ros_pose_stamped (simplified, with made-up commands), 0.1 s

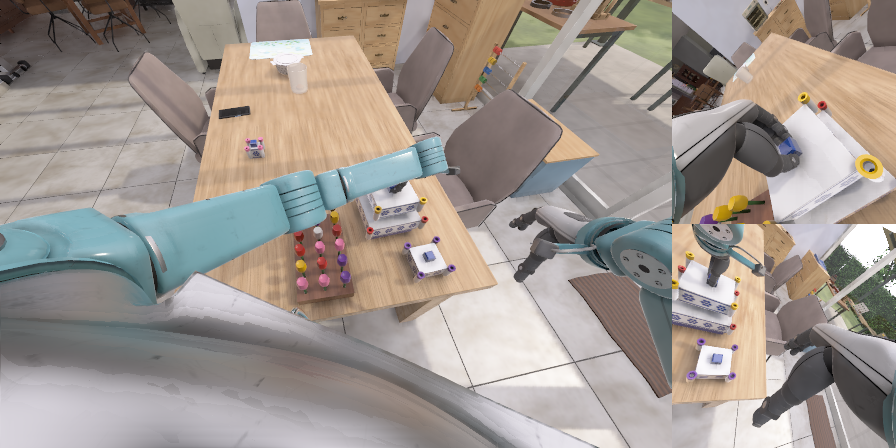R 415 -227 289, 0 0 -100, 100 0 0, 96, tips 15 -12 123, 21 106 124, 4 106 125. L 599 36 170, 1 0 -100, -81 -58 -1, 21, tips 15 -30 124, 21 -65 125, 4 -66 125. Base. Head 22 57. Camera 108 26 673, 50 20 -84, 37 -93 0
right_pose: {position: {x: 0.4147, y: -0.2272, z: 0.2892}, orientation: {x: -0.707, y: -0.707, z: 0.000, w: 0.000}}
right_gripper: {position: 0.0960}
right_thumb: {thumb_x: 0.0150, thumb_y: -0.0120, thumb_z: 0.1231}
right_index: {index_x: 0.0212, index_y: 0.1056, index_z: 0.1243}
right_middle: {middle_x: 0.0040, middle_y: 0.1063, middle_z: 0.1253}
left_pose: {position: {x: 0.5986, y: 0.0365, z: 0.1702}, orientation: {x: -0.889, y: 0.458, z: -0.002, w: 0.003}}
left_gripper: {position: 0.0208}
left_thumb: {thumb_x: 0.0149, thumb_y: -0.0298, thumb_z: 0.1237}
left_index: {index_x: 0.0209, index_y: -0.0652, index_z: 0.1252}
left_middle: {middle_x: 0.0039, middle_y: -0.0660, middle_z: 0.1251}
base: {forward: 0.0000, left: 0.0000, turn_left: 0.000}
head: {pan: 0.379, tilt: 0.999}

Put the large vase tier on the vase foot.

right_pose: {position: {x: 0.4143, y: -0.2272, z: 0.2892}, orientation: {x: -0.707, y: -0.707, z: 0.000, w: 0.000}}
left_pose: {position: {x: 0.5978, y: 0.0361, z: 0.1672}, orientation: {x: -0.889, y: 0.458, z: -0.003, w: 0.003}}
left_gripper: {position: 0.0057}
left_thumb: {thumb_x: 0.0165, thumb_y: -0.0479, thumb_z: 0.1177}
left_index: {index_x: 0.0203, index_y: -0.0518, index_z: 0.1211}
left_middle: {middle_x: 0.0042, middle_y: -0.0597, middle_z: 0.1228}
head: {pan: 0.377, tilt: 0.999}
